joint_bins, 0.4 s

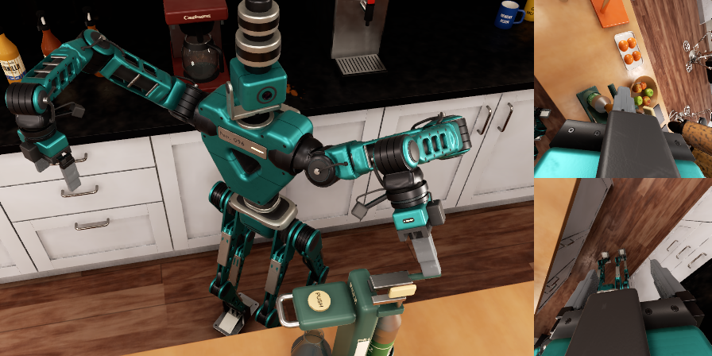R joints 143 27 -128 67 -46 102 -151, 483 -226 1274, 0 0 -100, 0 -100 0, 94. L joints 24 126 6 97 -89 99 -77, 312 561 1347, 28 59 -76, 90 11 42, 0. Torso joints 228. Camera 893 601 2093, -58 -38 -72, -55 83 1

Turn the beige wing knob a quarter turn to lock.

128 128 128 128 128 128 128 255 107 134 144 97 151 130 153 87 128
